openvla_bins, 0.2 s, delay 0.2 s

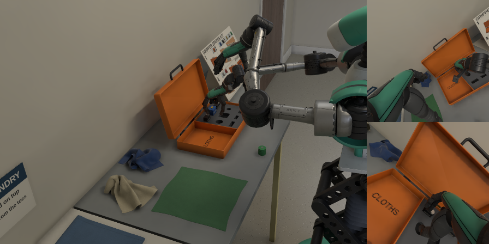R 144 -47 1898, 4 86 51, -94 -13 30, 45, tips 15 17 124, 24 77 125, 6 77 125, -10 40 66, -21 40 59. L 190 -191 1572, 6 85 52, 91 17 -39, 96, tips 15 12 123, 21 -106 124, 4 -106 125, -13 -107 122, -28 -104 102. Base. Camera 1838, -6 -86 -51

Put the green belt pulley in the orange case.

149 138 108 128 116 120 121 128 128 128 128 128 128 128 128 128 128 128 128 128 128 128 128 128 128 128 128 128 255 128 128 128 128 128 128 128 128 128 128 128 128 128 128 128 128 128 128
